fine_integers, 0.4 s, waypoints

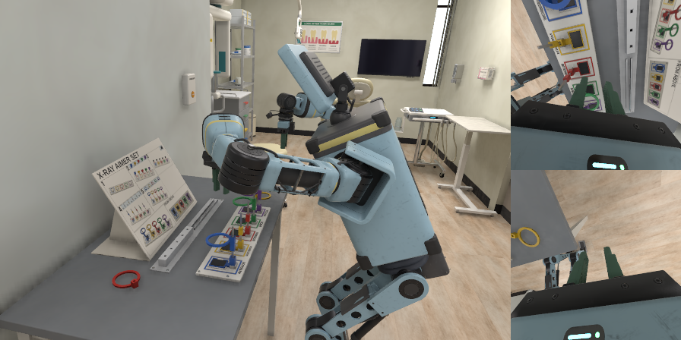R 387 -393 172, 0 0 -100, 1 -100 0, 30. L 456 219 177, 1 0 -100, 94 -33 1, 30. Base. Camera 66 1166 605, 27 -90 -33, -96 -29 3
38712,-39285,17239,-31380,-106,-48,3001,45634,21930,17740,25613,18115,65,3002,0,0,0

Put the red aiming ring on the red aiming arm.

38723,-39279,17234,-31381,-106,-44,3001,50935,35848,14092,25910,17803,137,3003,-3,3,-1
